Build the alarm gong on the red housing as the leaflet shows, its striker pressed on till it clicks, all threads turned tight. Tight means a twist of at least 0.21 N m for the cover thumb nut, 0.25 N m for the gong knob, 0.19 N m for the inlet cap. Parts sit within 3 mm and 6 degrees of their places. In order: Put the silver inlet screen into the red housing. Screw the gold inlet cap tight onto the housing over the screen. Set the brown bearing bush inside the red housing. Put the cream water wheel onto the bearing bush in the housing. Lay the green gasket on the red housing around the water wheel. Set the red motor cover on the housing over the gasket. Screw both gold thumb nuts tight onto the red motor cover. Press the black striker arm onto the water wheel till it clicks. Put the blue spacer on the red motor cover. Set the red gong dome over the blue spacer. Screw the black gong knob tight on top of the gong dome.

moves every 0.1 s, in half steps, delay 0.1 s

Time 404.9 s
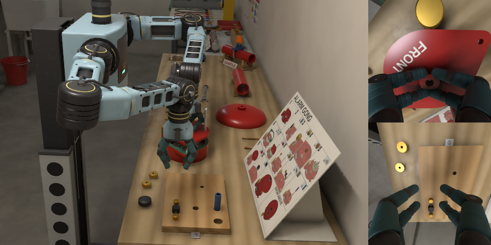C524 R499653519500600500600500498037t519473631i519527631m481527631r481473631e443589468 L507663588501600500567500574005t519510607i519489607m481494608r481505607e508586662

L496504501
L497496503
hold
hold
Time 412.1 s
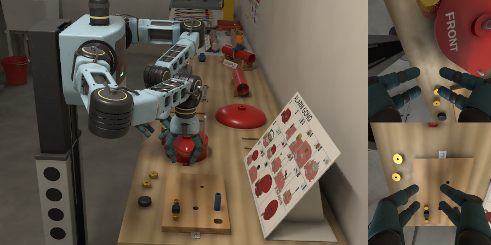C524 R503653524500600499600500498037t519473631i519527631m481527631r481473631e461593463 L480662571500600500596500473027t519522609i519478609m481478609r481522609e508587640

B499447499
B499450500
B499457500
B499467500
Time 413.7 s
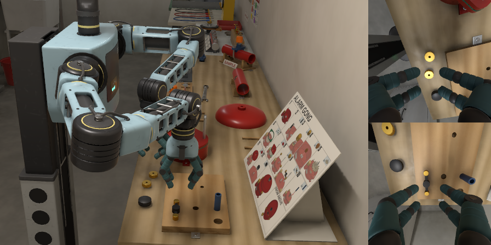C524 R502653495500600500600500498037t519473631i519527631m481527631r481473631e459593431 L479662541500600500596500473027t519522609i519478609m481478609r481522609e506587609

hold
Lt500501501i500499501m500499501r500501501
Lt500507509i500493509m500493509r500507509
Lt500521518i500478519m500478519r500522519
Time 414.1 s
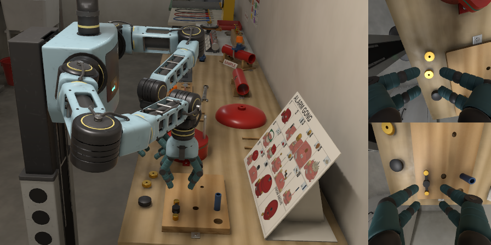C524 R502653494500600500600500498037t519473631i519527631m481527631r481473631e459593431 L479662541500600500596500473029t519523610i519478610m481477610r481523610e506587609

Lt500534519i500464520m500464520r500536520
Lt500533513i500468514m500468514r500532514
Li500475505m500475505r500525505
Lt500511500r500513500
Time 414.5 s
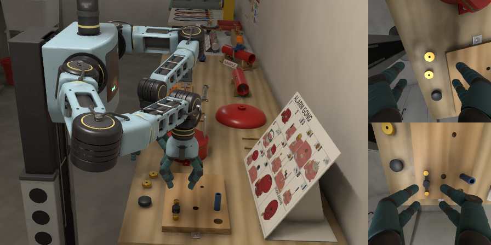C524 R502653494500600500600500498037t519473631i519527631m481527631r481473631e459593431 L479662541500600500596500473100t519559632i519443631m481443631r481557632e506587609

hold
hold
Lt500492500i500508500m500508500r500492500
Lt500488500i500512500m500512500r500488500
Lt500489500r500488500
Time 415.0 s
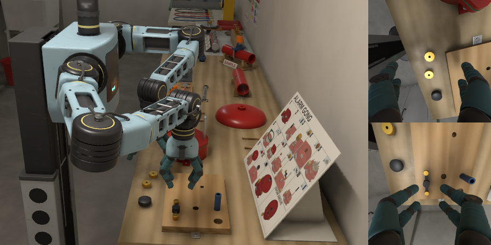C524 R502653494500600500600500498037t519473631i519527631m481527631r481473631e459593431 L479662541500600500596500473112t519564631i519436632m481436632r481564631e506587609

Lt500489499i500510499m500510499r500489499
Lt500489500i500510500m500510500r500489500
Lt500489500i500511500m500511500r500489500
Lt500488500i500511500m500511500r500488500
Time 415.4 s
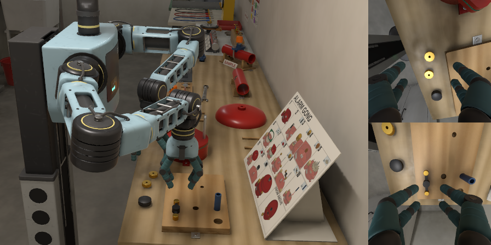C524 R502653494500600500600500498037t519473631i519527631m481527631r481473631e459593431 L479662541500600500596500473082t519548631i519450631m481449631r481549631e506587609

Lt500489500i500511500m500510500r500488500
Lt500488500i500511500m500511500r500488500
Lt500490500i500512500m500511500r500488500
Lt500495500i500511500m500511500r500495500
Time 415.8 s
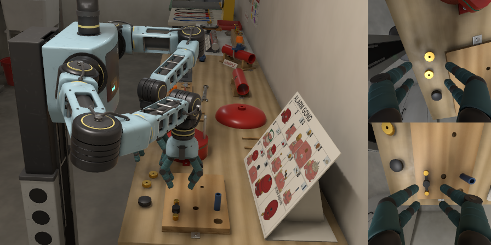C524 R502653494500600500600500498037t519473631i519527631m481527631r481473631e459593431 L479662541500600500596500473056t519534631i519462631m481462632r481536631e506587609

Lt500496500i500505500m500505500r500495500
Lt500499500r500498500
Lt500492498i500511497m500511497r500488497
L499506502t500499500i500502500m500503500r500498500
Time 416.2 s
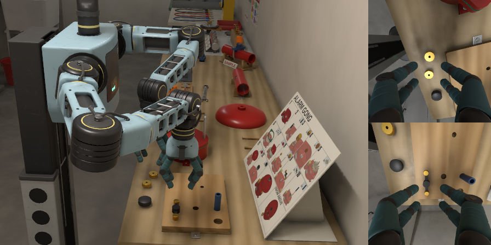C524 R502653494500600500600500498037t519473631i519527631m481527631r481473631e459593431 L479662541500600500596500473041t519528631i519471632m481470632r481529631e506587609

L498526501m500501500
L498550499i500497501
L497572497
L497578497
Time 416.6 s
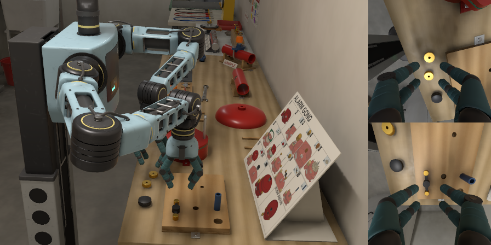C524 R502653494500600500600500498037t519473631i519527631m481527631r481473631e459593431 L479666541500600500596500473036t519526631i519474631m481474631r481526631e506589608

L498570499
L498552501
L499530502
hold
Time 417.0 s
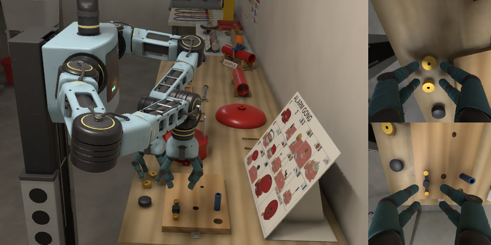C524 R502653494500600500600500498037t519473631i519527631m481527631r481473631e459593431 L479677540500600500596500473037t519527631i519473631m481473631r481527631e506595606

L499504502
hold
hold
Lt500491500i500509500m500509500r500491500
Lt500487500i500512500m500512500r500488500
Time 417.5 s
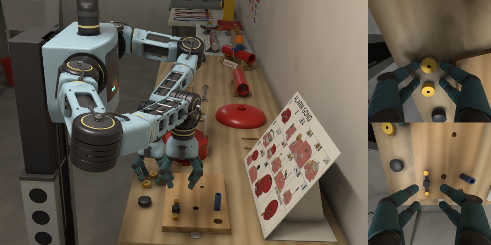C524 R502653494500600500600500498037t519473631i519527631m481527631r481473631e459593431 L479679540500600500596500473037t519527631i519473631m481473631r481527631e506596606

Lt500487500i500513500m500512500r500487500
Lt500499499i500503499m500502499r500498499
Lt500496496i500511495m500506496r500494496
Lt500490494i500519491m500513493r500487493
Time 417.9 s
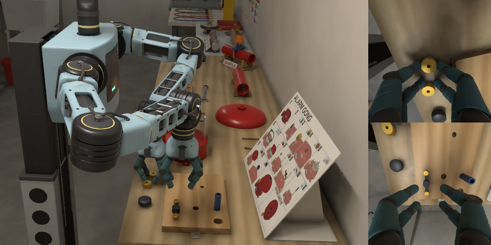C524 R502653494500600500600500498037t519473631i519527631m481527631r481473631e459593431 L479679540500600500596500473023t519518632i519479633m481484631r481515631e506596606

R498500507500492500500 Lt500487495i500520491m500515493r500485493
R493504519500468500500 Lt500486496i500520492m500513495r500487495
R488510535500438500500 L499494502t500486495m500507497r500493497
R481516554500404500500 L499482502i500520492
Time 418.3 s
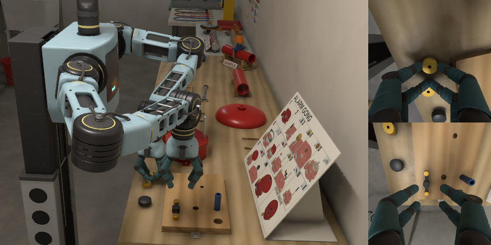C524 R502653495500600500600500503037t519473631i519527631m481527631r481473631e460593432 L479679540500600500596500473021t519518630i519481631m481494626r481506626e506596606

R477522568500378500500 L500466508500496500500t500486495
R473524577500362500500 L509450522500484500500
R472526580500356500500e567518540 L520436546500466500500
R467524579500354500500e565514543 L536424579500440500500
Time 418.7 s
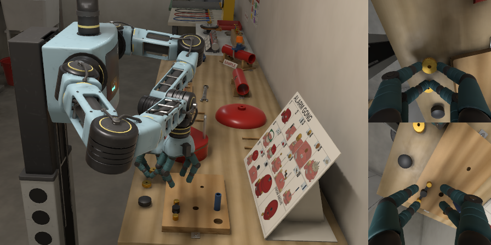C524 R499657504500600500581500559037t519473631i519527631m481527631r481473631e468596435 L479675541500600500597500475021t519518630i519481631m481494626r481506626e506594608

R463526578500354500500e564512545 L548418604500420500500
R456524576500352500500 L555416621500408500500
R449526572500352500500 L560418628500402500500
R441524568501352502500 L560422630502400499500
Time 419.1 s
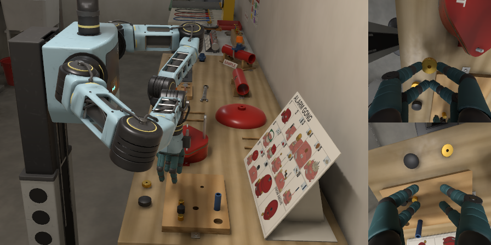C524 R494661517500600499513501599038t519473631i519527631m481527631r481473631e478599443 L486662555500600499599500513021t519518630i519481631m481494626r481506626e505586626

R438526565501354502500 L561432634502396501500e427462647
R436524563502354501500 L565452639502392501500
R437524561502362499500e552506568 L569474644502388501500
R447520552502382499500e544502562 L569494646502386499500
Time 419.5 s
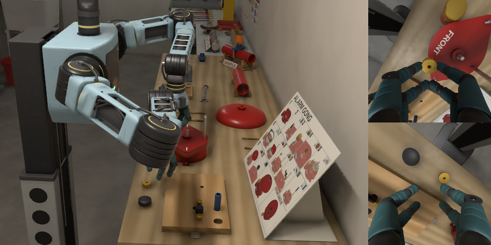C524 R484665527500600500436500577038t519473631i519527631m481527631r481473631e487602452 L497651576500600499577500564021t519518630i519481631m481494626r481506626e495580651

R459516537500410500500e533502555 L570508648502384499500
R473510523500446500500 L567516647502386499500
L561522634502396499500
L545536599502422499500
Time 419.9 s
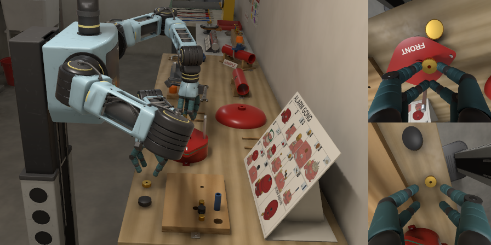C524 R477668535500600500405500531038t519473631i519527631m481527631r481473631e493603461 L508651599500600499525501597021t519518630i519481631m481494626r481506626e479582668

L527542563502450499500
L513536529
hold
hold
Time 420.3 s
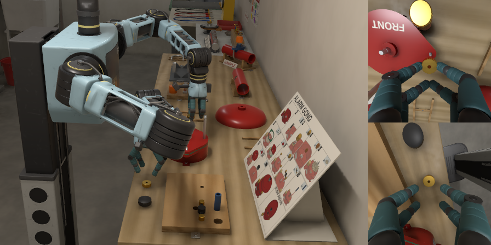C524 R477668535500600500404500527038t519473631i519527631m481527631r481473631e494603462 L515657612500600499490501599021t519518630i519481631m481494626r481506626e472585673

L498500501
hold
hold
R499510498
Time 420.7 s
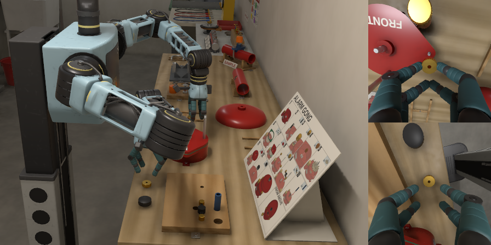C524 R477668535500600500404500527038t519473631i519527631m481527631r481473631e494603462 L515658612500600500488500599021t519518630i519481631m481494626r481506626e472586673

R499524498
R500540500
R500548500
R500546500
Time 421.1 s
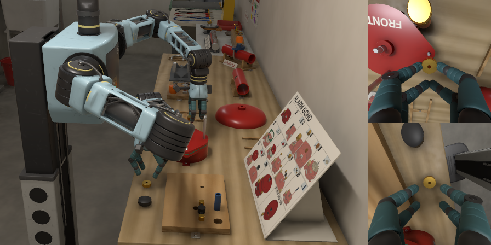C524 R477671535500600500404500527038t519473631i519527631m481527631r481473631e493604462 L515658612500600500489500599021t519518630i519481631m481494626r481506626e472586673

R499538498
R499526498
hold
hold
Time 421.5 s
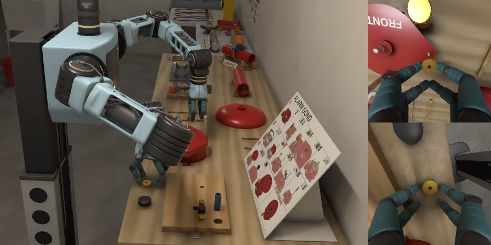C524 R477678535500600500404500527038t519473631i519527631m481527631r481473631e493607462 L515658612500600500489500599021t519518630i519481631m481494626r481506626e472586673

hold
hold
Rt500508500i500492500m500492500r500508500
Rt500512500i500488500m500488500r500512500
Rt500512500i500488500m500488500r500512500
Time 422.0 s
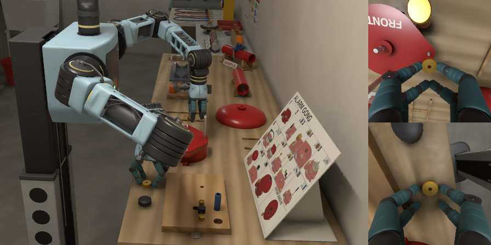C524 R477679535500600500404500527030t519477631i519523631m481523631r481477631e493608462 L515658612500600500489500599021t519518630i519481631m481494626r481506626e472586673

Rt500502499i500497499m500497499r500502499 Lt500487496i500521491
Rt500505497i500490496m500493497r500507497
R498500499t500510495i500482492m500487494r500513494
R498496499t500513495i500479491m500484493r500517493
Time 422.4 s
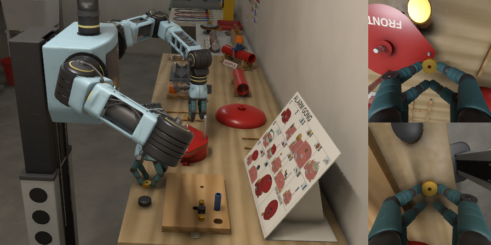C524 R477679535500600500404500527022t519481631i519519631m481514630r481486629e493608462 L515658612500600500489500599021t519518631i519481631m481494626r481506626e472586673

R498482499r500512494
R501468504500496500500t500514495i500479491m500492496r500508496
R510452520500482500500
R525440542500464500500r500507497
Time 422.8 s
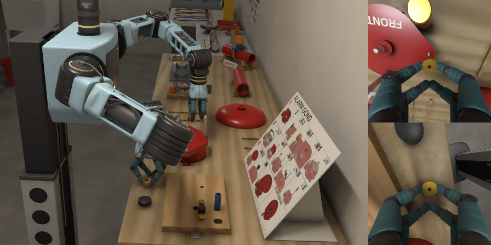C524 R477676535500600500404500526020t519482630i519519631m481506627r481494626e493607462 L515658612500600500489500599021t519518631i519481631m481494626r481506626e472586673

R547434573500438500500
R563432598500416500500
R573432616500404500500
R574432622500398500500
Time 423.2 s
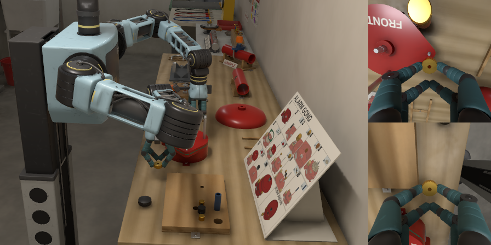C524 R485666547500600500400500492020t519482630i519519631m481506626r481494626e499601471 L515658612500600500489500599021t519518631i519481631m481494626r481506626e472586673

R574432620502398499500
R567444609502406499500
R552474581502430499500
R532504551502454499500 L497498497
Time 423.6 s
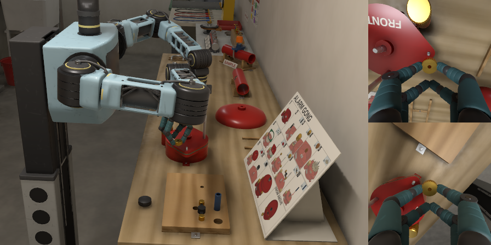C524 R497656566499600499419499442020t519482630i519519631m481506626r481494626e504595489 L515658613500600500489500599021t519518631i519481631m481494626r481506626e472586673

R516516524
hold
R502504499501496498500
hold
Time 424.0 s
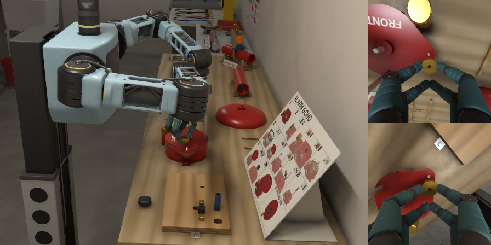C524 R501658571499600500428499431020t519482630i519519631m481506626r481494627e504595495 L515658612500600500489500599021t519518631i519481631m481494626r481506626e472586673

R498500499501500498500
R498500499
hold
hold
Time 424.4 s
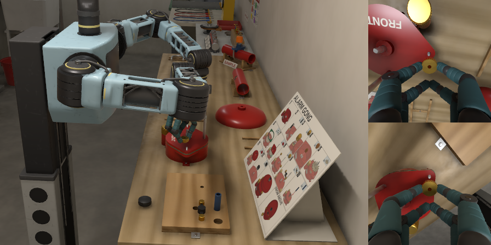C524 R501658571500600500428500430020t519482630i519519631m481506626r481494626e504595495 L515658613500600500489500599021t519518631i519481631m481494626r481506626e472586673

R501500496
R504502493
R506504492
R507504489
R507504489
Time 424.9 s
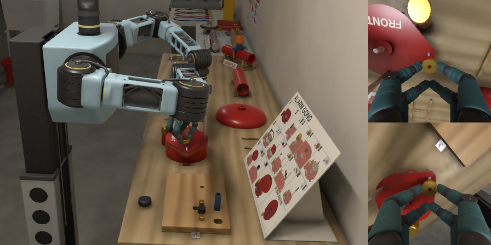C524 R502658570500600500428500430020t519482630i519519631m481506626r481494627e504595494 L515658613500600500489500599021t519518631i519481631m481494626r481506626e472586673

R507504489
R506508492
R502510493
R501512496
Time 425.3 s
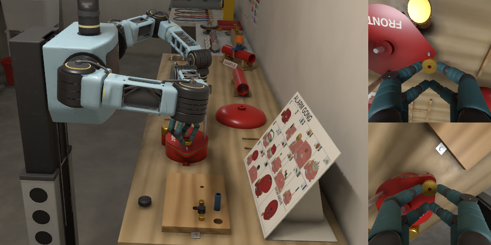C524 R503659569500600500428500430020t519482630i519519631m481506626r481494626e504596493 L515658612500600500489500599021t519518631i519481631m481494626r481506626e472586673

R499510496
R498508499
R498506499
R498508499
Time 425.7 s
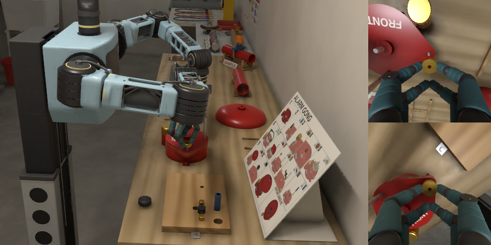C524 R503661569500600500428500430020t519482630i519519631m481506626r481494627e504597493 L515658613500600500489500599021t519518631i519481631m481494626r481506626e472586673

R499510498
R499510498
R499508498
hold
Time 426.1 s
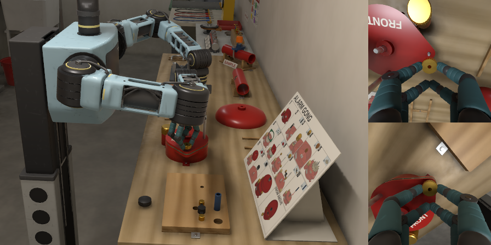C524 R503663569500600500428500430020t519482630i519519631m481506626r481494627e504597493 L515658612500600500489500599021t519518631i519481631m481494626r481506626e472586673

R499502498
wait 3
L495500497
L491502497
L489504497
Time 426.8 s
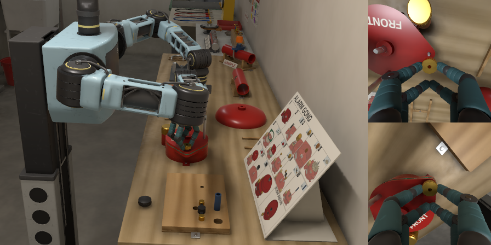C524 R503663569500600500428500430020t519482630i519519631m481506626r481494627e504598493 L515658612500600500489500599021t519518631i519481631m481494626r481506626e472586673

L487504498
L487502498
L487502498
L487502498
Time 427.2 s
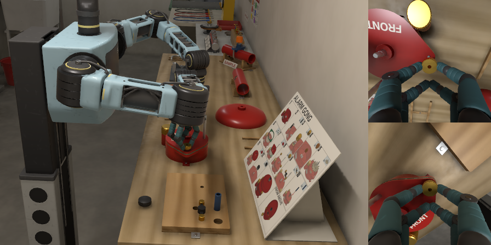C524 R503663569500600500428500430020t519482630i519519631m481506626r481494627e504598493 L513659612500600500489500599021t519518631i519481631m481494626r481506626e471586674

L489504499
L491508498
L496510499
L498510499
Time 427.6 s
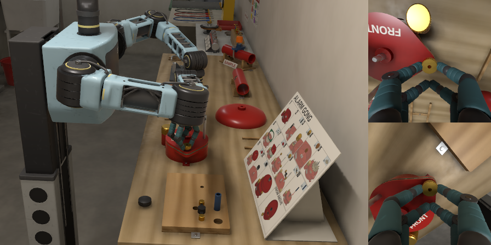C524 R503663569500600500428500430020t519482630i519519631m481506626r481494627e504598493 L511660612500600500489500599021t519518631i519481631m481494626r481506626e470587674

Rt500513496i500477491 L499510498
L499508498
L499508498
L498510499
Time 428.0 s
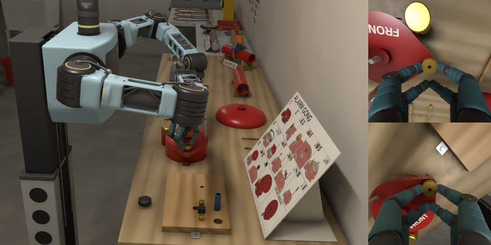C524 R503663569500600500428500430020t518482630i519519631m481506626r481494626e504598493 L511661612500600500489500599020t519518631i519481631m481494626r481506626e471587674

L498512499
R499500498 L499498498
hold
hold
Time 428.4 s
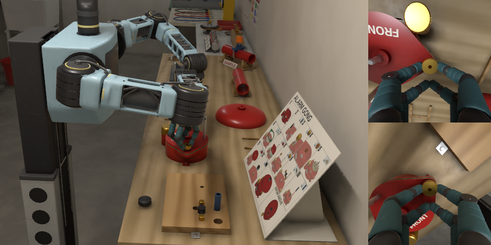C524 R503663569500600500428500430020t518482631i519519631m481506626r481494627e504598493 L511662612500600500489500599020t519519631i519482630m481494626r481506626e471587674

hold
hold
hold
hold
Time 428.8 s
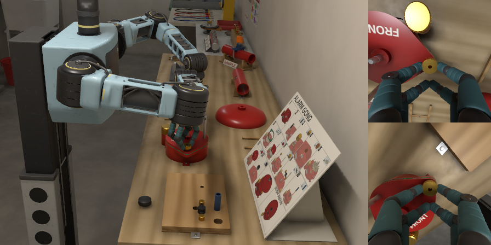C524 R503663569500600500428500430020t518482631i519519631m481506626r481494627e504598493 L511661612500600500489500599020t519519631i519482630m481494626r481506626e471587674

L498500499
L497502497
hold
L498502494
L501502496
